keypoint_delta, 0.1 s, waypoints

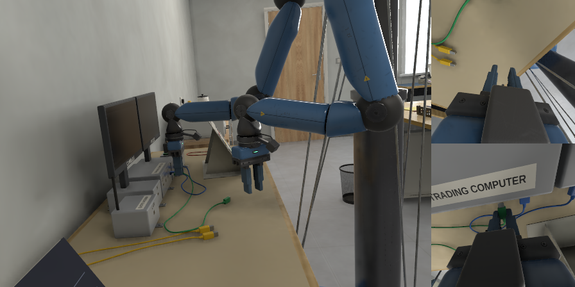R -172 352 1265, 1 100 0, 3 0 100, 16. L 77 322 926, 1 100 3, 90 -2 44, 26. Base. Camera 411, -2 20 98, 100 9 0

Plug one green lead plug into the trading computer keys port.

R497506500500500516499500484 L500500501500500499499500500 B500500500
